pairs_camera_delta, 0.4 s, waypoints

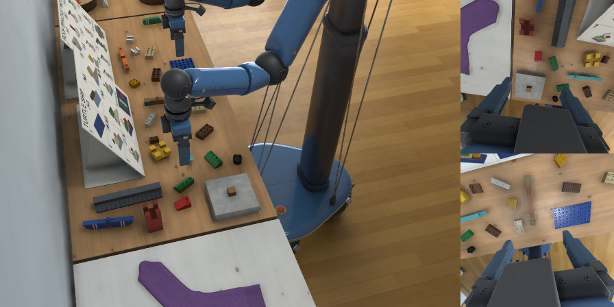R -185 -381 1751, -2 68 73, -25 -71 66, 94. L -136 -16 1382, -2 68 73, -25 -71 66, 94. Base. Camera 1258, 2 -69 -73

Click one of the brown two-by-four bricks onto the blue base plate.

R: position x=+1 y=-1 z=+0 rotation rx=-0.1 ry=-0.1 rz=+0.1 | L: position x=+1 y=-2 z=+0 rotation rx=-0.1 ry=-0.1 rz=+0.1 | base forward=+9 left=+2 turn_left=+0.7
